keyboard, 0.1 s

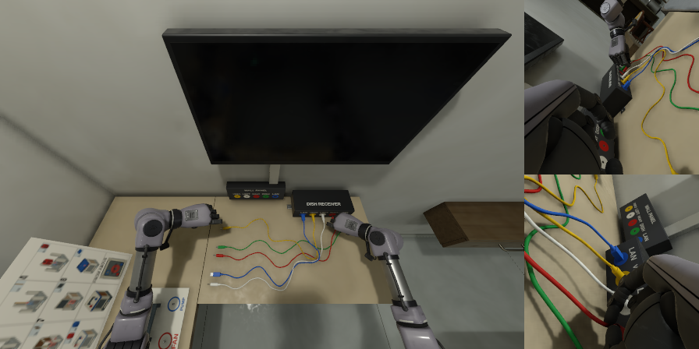R 326 779 270, -1 89 45, -92 -19 34, 0, tips 14 38 108, 21 52 110, 5 45 62, -12 43 56, -28 40 51. L -190 666 244, 27 91 31, -95 30 -8, 10, tips 16 -29 108, 22 -64 109, 5 -43 74, -11 -40 66, -27 -38 59. Base. Head 0 55. Camera 809, 0 82 57, 100 0 0

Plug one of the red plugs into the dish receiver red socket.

R> w1
